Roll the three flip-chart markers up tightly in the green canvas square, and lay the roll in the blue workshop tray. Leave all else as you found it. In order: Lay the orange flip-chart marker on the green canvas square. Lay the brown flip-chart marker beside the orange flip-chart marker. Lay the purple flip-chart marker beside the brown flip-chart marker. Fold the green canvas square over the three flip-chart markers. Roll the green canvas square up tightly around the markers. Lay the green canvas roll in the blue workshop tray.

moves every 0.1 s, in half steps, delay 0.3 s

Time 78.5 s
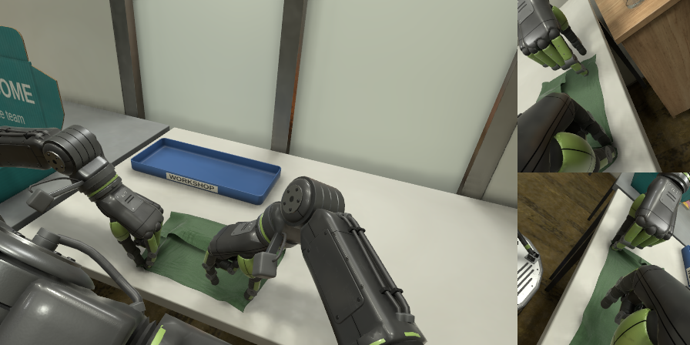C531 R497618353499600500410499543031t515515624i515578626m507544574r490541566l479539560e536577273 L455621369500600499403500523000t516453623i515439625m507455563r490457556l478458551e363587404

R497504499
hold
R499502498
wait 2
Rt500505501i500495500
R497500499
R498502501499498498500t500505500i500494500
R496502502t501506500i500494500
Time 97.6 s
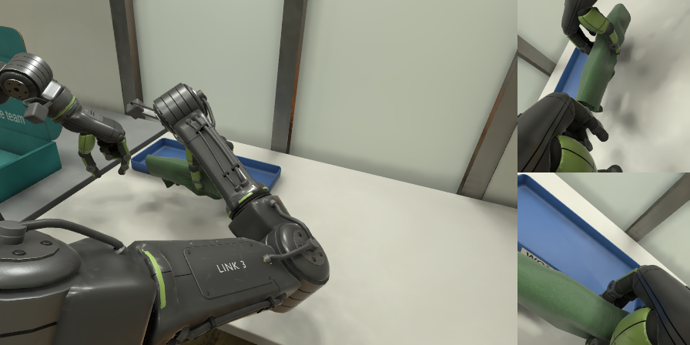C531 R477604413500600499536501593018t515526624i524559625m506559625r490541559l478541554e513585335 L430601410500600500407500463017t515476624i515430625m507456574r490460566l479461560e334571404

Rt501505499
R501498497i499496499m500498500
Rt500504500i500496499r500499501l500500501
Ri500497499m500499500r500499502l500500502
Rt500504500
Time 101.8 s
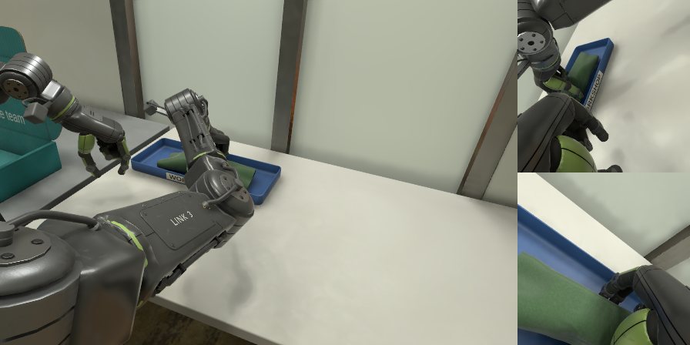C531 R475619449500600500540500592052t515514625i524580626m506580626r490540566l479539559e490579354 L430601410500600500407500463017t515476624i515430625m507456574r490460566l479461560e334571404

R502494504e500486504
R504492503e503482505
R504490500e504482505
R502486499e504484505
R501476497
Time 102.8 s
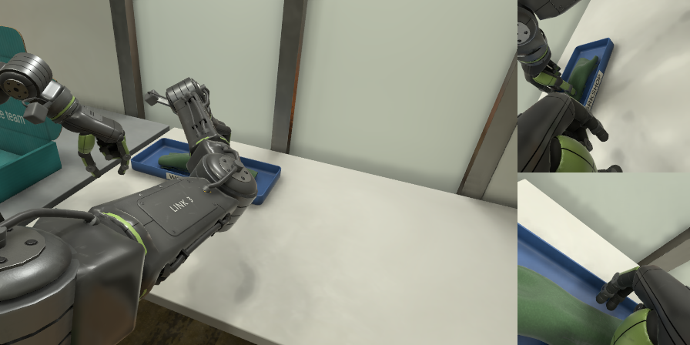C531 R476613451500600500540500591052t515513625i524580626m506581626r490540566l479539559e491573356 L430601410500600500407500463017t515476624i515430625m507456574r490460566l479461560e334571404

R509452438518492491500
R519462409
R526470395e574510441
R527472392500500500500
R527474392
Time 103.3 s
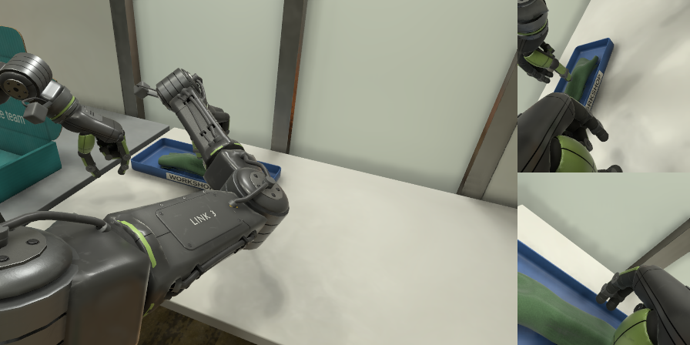C531 R477601442505599514536485592052t515513625i524580626m506581626r490540566l479539559e502575350 L430601410500600500407500463017t515476624i515430625m507456574r490460566l479461560e334571404

R527474392
R527472392
R524474400
R514484436
hold
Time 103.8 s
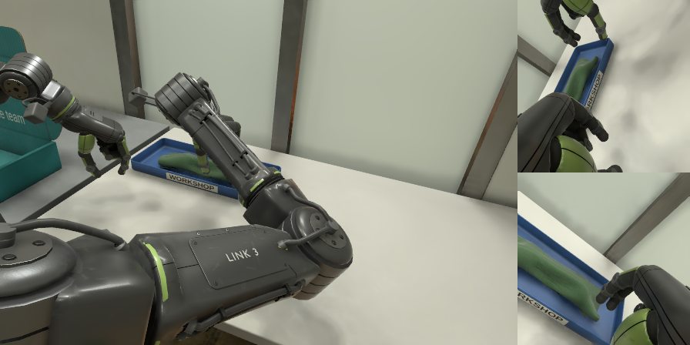C531 R484593413506599515535484592052t515513625i524580626m506581626r490540566l479539559e520577333 L430601410500600500407500463017t515476624i515430625m507456574r490460566l479461560e334571404

hold
hold
hold
hold
R501498497
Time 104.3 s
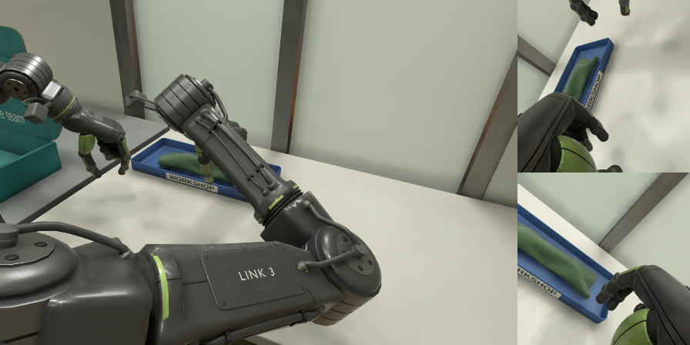C531 R487591402505599514536485592052t515513625i524580626m506581626r490540566l479539559e526577324 L430601410500600500407500463017t515476624i515430625m507456574r490460566l479461560e334571404

hold
hold
hold
hold
hold
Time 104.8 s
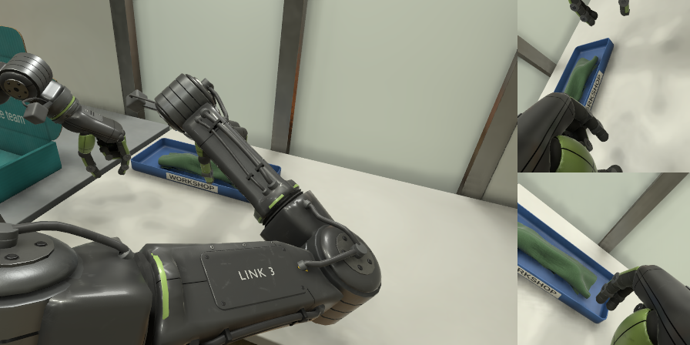C531 R487591402505599514536485592052t515513625i524580626m506581626r490540566l479539559e526577324 L430601410500600500407500463017t515476624i515430625m507456574r490460566l479461560e334571404

hold
hold
hold
hold
hold
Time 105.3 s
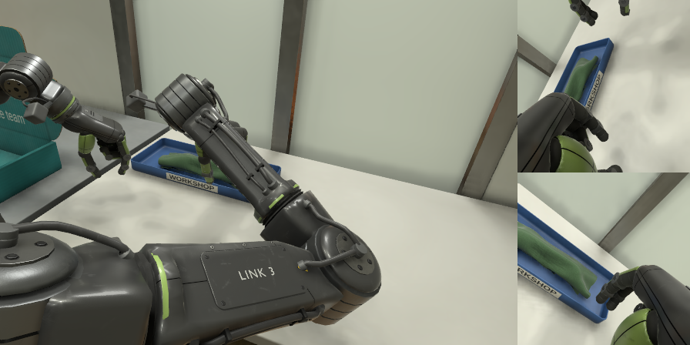C531 R487591402505599514536485592052t515513625i524580626m506581626r490540566l479539559e526577324 L430601410500600500407500463017t515476624i515430625m507456574r490460566l479461560e334571404

done
